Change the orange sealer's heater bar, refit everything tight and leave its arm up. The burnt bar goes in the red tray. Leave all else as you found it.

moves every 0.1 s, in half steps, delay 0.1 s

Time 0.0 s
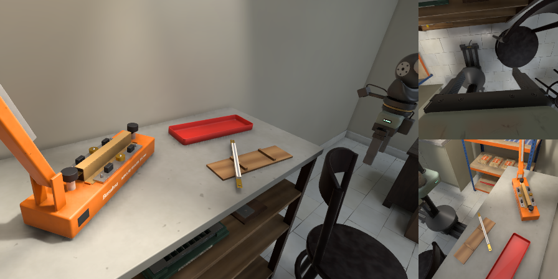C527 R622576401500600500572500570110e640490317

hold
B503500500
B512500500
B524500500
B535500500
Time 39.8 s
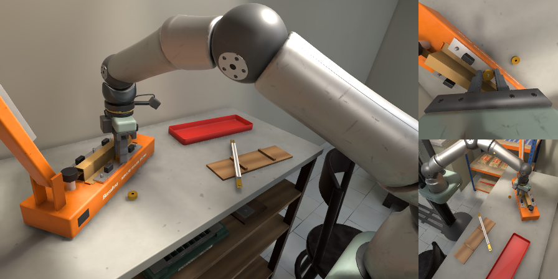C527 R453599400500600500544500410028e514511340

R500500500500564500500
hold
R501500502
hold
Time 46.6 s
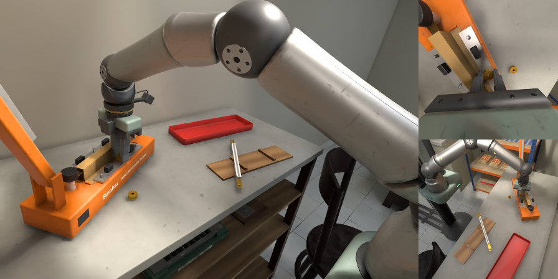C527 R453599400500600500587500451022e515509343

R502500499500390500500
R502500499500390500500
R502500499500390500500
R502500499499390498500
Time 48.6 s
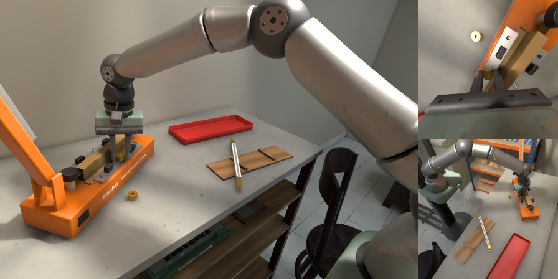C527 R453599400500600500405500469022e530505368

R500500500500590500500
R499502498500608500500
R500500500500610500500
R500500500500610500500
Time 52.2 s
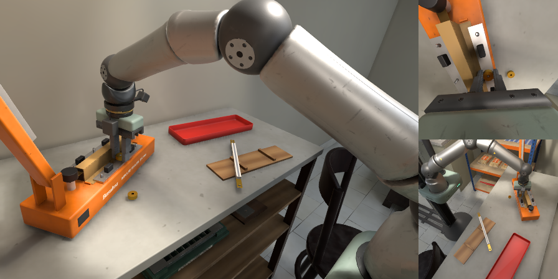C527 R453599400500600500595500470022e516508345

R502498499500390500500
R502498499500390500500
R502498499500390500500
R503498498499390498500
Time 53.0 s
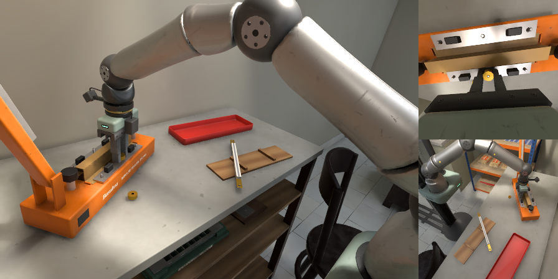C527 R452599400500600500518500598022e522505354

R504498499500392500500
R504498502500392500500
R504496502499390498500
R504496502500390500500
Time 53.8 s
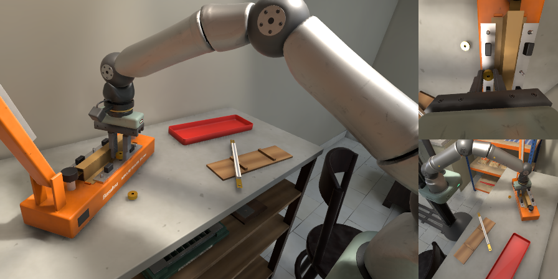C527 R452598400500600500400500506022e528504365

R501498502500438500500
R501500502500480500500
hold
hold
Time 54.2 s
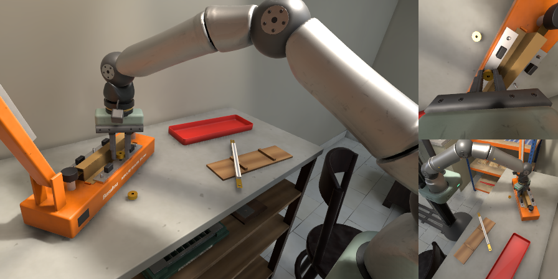C527 R453598400500600500405500468022e530505369

R501486502
R503472501
R513466498502508499500
R528476495500514500500
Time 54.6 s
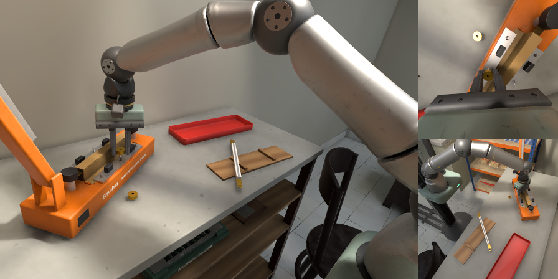C527 R453595400500600500405500468022e531503368

R549504486500518500500
R565536485500522500500e527460486
R558564485500524500500
R539580490499524498500
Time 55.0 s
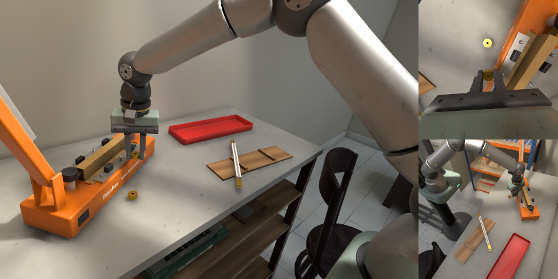C527 R464597397499600500401499484022e536495366

R521576495499518498500
R508562497500512500500
R502546499
R500532500
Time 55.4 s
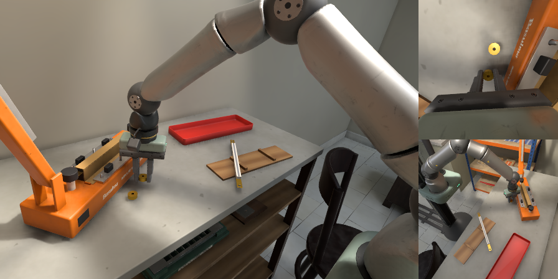C527 R468613396500600500400500496022e534498367

R500516500
R500504500500500500512
R500500500
hold
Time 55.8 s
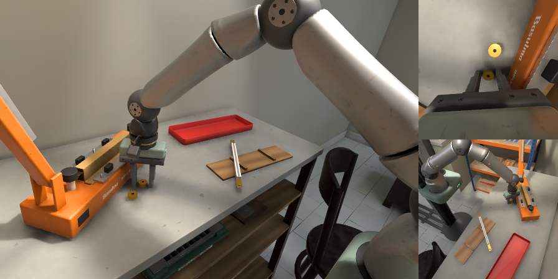C527 R468616396500600500400500496034e533501368

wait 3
R500482500
R500462500500502500500
R498442504500510500500
R491428511500516500500
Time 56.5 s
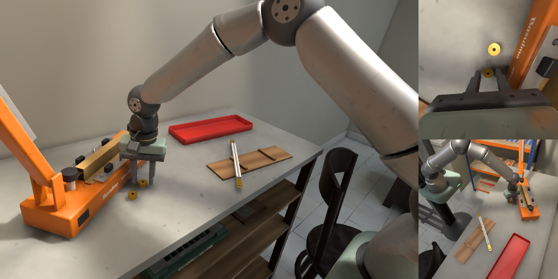C527 R468613396500600500400500496034e534498367

R480420528500520500500
R469424543500524500488
R457444558500522500500
R453464563500520500500
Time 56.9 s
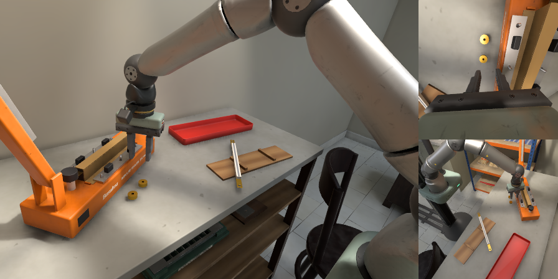C527 R464595402500600500401500512022e536495366

R463488552500516500500
R477502530500512500500
R490504514
hold
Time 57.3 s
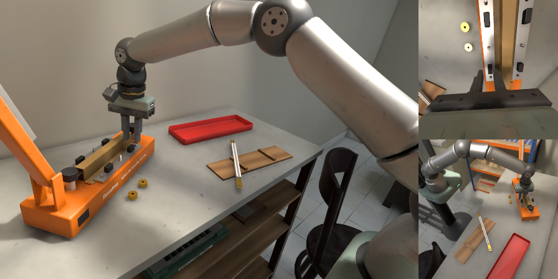C527 R456591413500600500403500524022e531505370

hold
hold
hold
R500518500
R497534499
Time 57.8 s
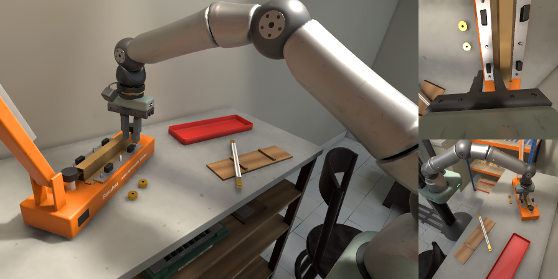C527 R456591414500600500403500525022e531505370

R498540501
R500532500
R502518499
hold
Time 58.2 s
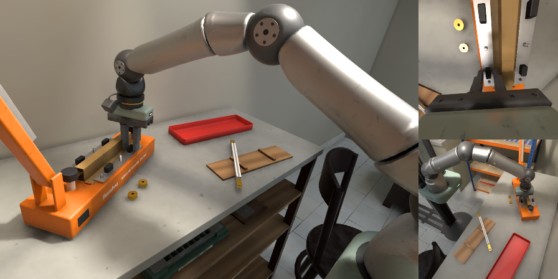C527 R456599414500600500403500524022e529508371

hold
R500500500500500500478
hold
hold
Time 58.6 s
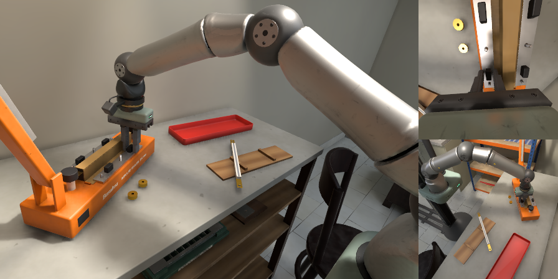C527 R456599413500600500403500524011e529509371

hold
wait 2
R500484500
R500468500
R503464501
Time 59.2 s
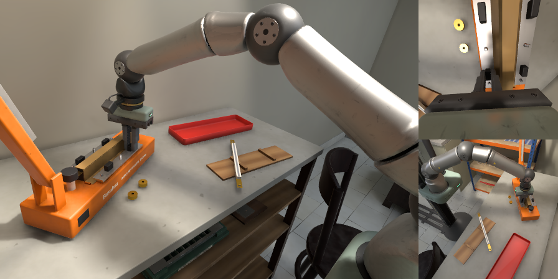C527 R456597413500600500403500524011e529508371

R509470499
R529490493
R551512487e527456489
R571534483
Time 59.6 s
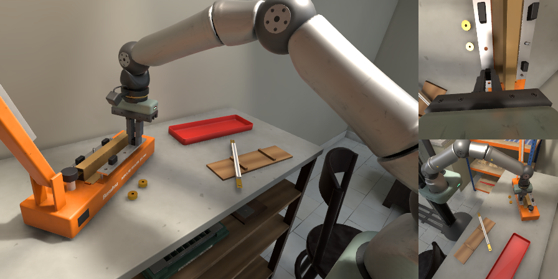C527 R459593413500600500403500525011e532503370

R582546478
R585552479
R579554480
R558550485
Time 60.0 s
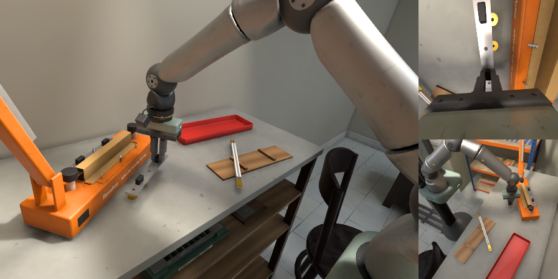C527 R476602408500600500403500524011e540493368

R535544491
R517538496
R504530499
R500516500
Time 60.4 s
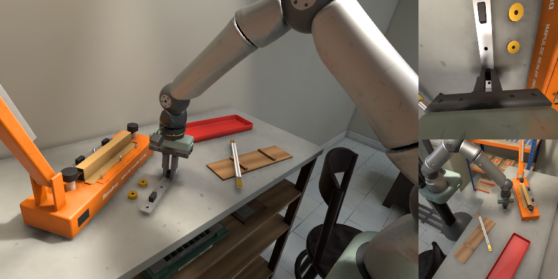C527 R485613406500600500403500525011e541493370

R499506498500500500511
hold
hold
hold
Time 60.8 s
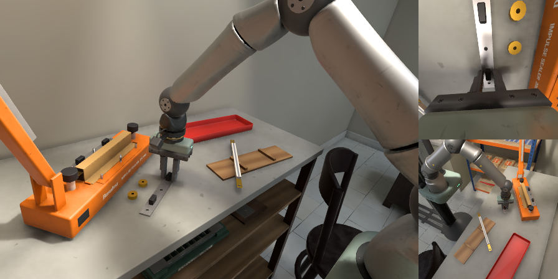C527 R485615406500600500403500525022e541494370

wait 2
R501482502
R498462501
R487444502501500502500
R468434507
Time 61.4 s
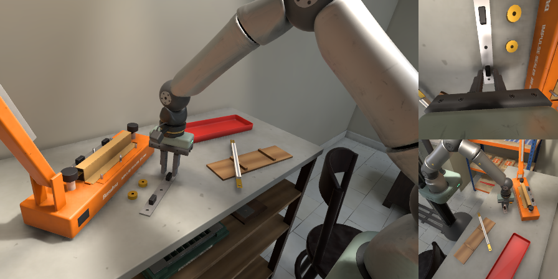C527 R485609406500600500403500525022e542492370

R444434514501500504500
R423444518
R410456520501500504500
R402466523
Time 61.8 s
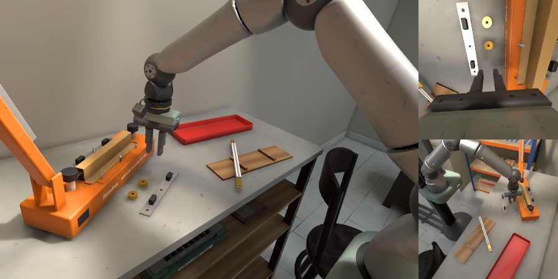C527 R471595410497600501403497524022e541492368

R402470523501500504500
R404474522501500504500
R411482522502500503500
R418492522503500505500
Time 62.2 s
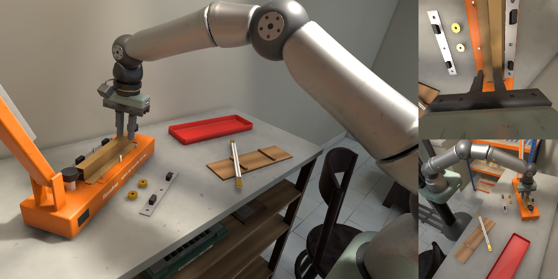C527 R450589415495600501403494524022e530506370

R435502518
R456516513501502504500
R474520508
R490508507501500502500
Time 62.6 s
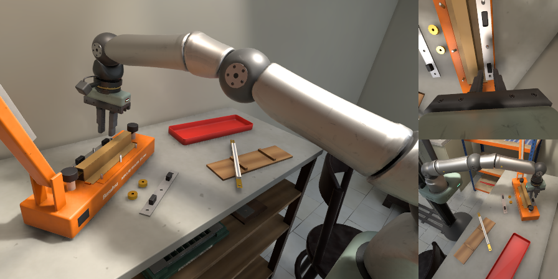C527 R437591418492600502404492525022e520527371

R498500504
hold
hold
hold
R500516500
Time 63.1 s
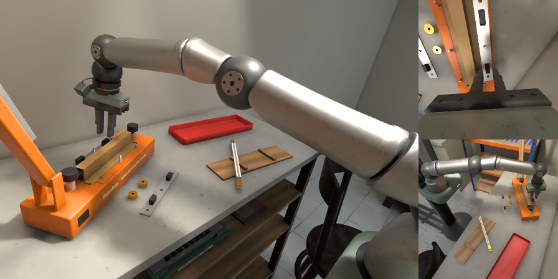C527 R437591418492600502403492525022e519531371

R502534499
R502538499
R498530501
R498518501
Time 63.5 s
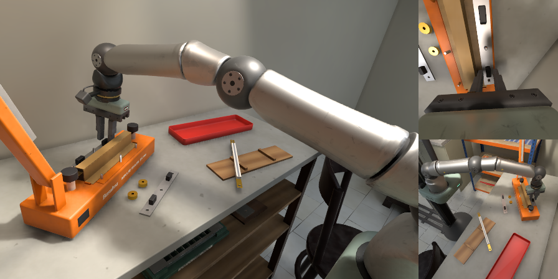C527 R437597418492600502403491525022e519531371

hold
hold
R500500500500500500478
hold
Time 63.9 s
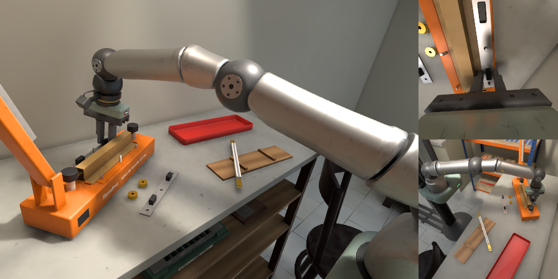C527 R436599418492600502403491525022e519532372

hold
hold
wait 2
R500484500
R500468500
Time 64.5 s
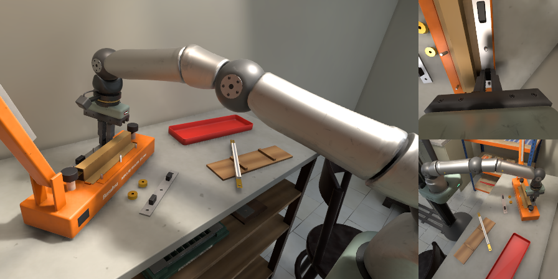C527 R437599418492600502403491525011e519532372

R500460500
R504460499
R518446502
R534436508499500498500
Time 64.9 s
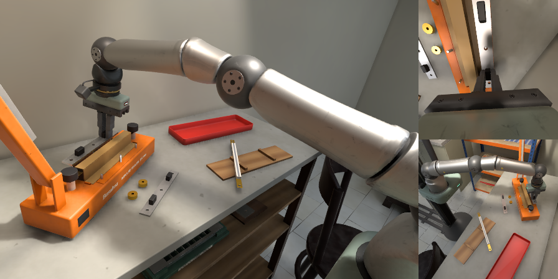C527 R437592418492600503403491525011e520530371

R556448525498500497500
R571474544497500495500
R580496557499500496500
R580514561499500496500
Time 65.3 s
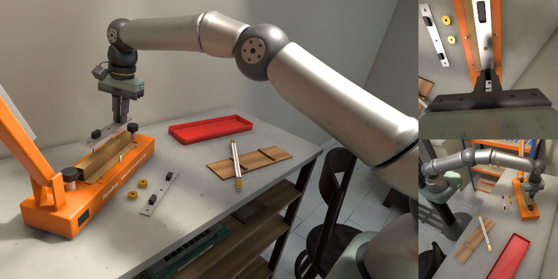C527 R446582422494600502403493525011e528515374

R580524561
R578530561499500498500
R571544555499500496500e527498525
R561560548e517510525
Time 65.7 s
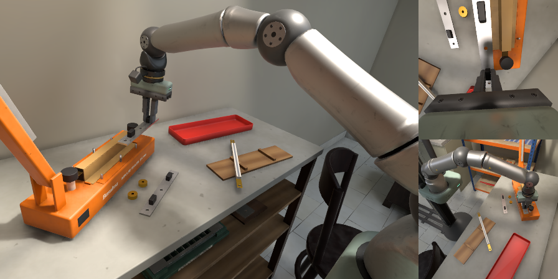C527 R464585436496600501403496525011e537509381

R542580534499500496500e507528524
R527588523e497538521
R511582509499500498500
R504564502499500498500
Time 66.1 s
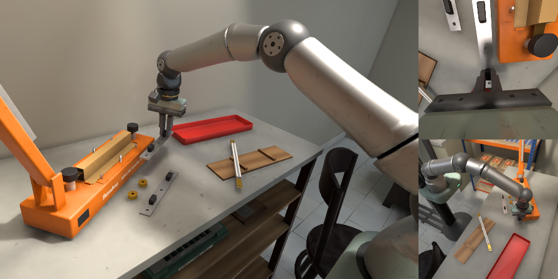C527 R477603445499600501403499525011e539515386

R502548499
R499534498
R500516500
R500504500500500500511
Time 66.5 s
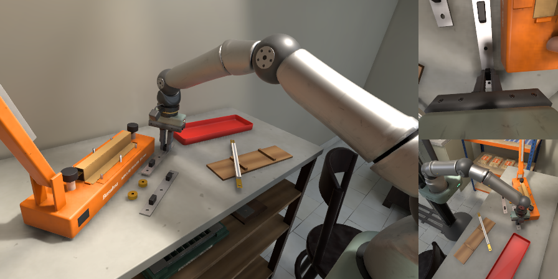C527 R477614446500600500403500525011e537521388

hold
hold
hold
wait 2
R500484500
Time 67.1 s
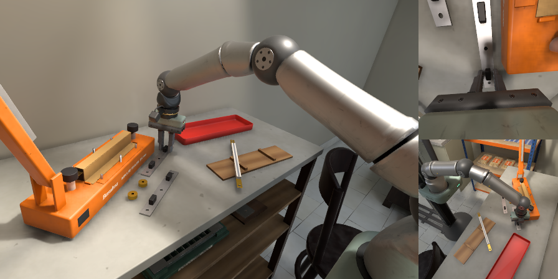C527 R477615446500600500403500525022e537521388

R500464500
R500444500
R500432500
R496418498
